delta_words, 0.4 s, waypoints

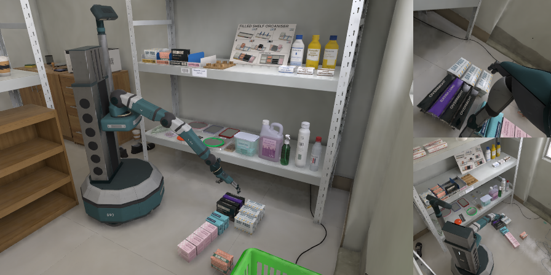R 126 1018 1504, 6 97 23, 82 8 -57, 96, tips 15 -36 106, 21 130 107, 4 130 108. Base. Camera 1253, 0 40 92, 100 1 0

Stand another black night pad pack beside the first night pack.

R down 83 near 1 tipaway 0t501500500i500500500m500501501 B500500500
